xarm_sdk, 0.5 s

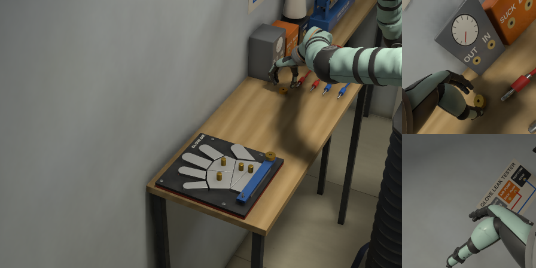R 480 -75 481, 59 79 17, 81 -59 -5, 81, tips 13 -10 103, 18 89 104, 3 89 105. L 552 -97 38, 0 0 -100, -100 0 0, 40, tips 12 -13 105, 20 -66 105, 5 -66 106. Base. Camera -44 1471 1096, 40 -69 -60, -87 -49 -2
right.set_servo_cartesian([480.0, -74.8, 481.3, -15.9, -80.0, -110.2])
right.set_gripper_position(850)
right.move_thumb(12.6, -10.2, 103.3)
right.move_index(17.8, 89.0, 104.3)
right.move_middle(3.4, 89.5, 105.3)
left.set_servo_cartesian([552.2, -96.8, 38.0, -179.8, 0.0, -89.9])
left.set_gripper_position(421)
left.move_thumb(12.4, -13.1, 104.8)
left.move_index(20.3, -65.6, 105.4)
left.move_middle(4.8, -65.7, 105.7)
base.move(0.0, 0.0, 0.0)

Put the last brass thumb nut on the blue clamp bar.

right.set_servo_cartesian([480.1, -74.6, 481.3, -15.8, -80.0, -110.4])
left.set_servo_cartesian([552.3, -96.2, 25.2, -179.8, 0.0, -89.8])
left.move_thumb(12.5, -13.0, 104.8)
base.move(0.0, 0.1, 0.0)
